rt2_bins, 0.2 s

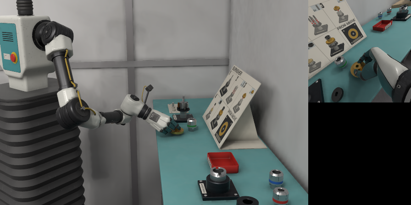R 358 -506 33, 77 -19 -61, -26 -97 -3, 11, tips 17 28 124, 17 64 125, 6 45 63, -10 43 56, -22 42 50. Base. Camera -884 -1444 578, 73 63 -27, 65 -76 -2

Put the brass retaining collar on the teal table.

0 128 128 123 128 128 128 255 128 128 128 128 128 128 128 128 128 128 128 128 128 128 128 128 128 128
